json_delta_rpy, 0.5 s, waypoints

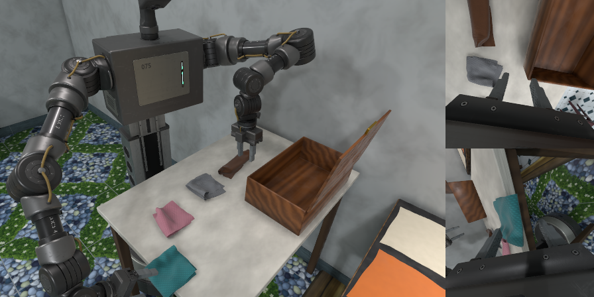R 569 -326 14, -4 82 -57, 8 -57 -82, 78. L 429 164 192, 8 1 -100, 99 14 8, 45. Base. Camera 1045 -458 822, -63 52 -57, 61 79 4

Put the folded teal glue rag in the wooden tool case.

{"right": {"position": {"x": -6.2, "y": 35.4, "z": -12.7}, "rotation": {"roll": -0.1, "pitch": -0.1, "yaw": -0.1}, "grip": 0.68}, "left": {"position": {"x": -0.1, "y": 0.2, "z": 0.0}}}
